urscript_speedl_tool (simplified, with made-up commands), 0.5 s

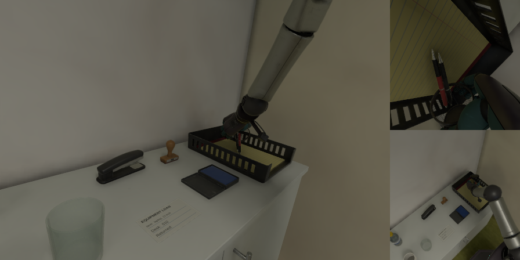R 211 242 831, 46 31 83, -76 62 18, 72, tips 15 4 125, 21 90 125, 4 93 125, -12 90 121, -28 89 109. Camera 330, 3 30 95, 99 -11 0

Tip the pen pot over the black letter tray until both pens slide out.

speedl(in_tool([-0.018, 0.008, 0.026, 0.12, -0.23, 0.06]), a=5)
rq_move(102)
set_thumb([0.003, 0.000, 0.000])
set_index([0.000, 0.000, 0.000])
set_middle([0.000, 0.000, 0.000])
set_ring([0.000, 0.000, 0.000])
set_little([0.000, 0.000, 0.000])
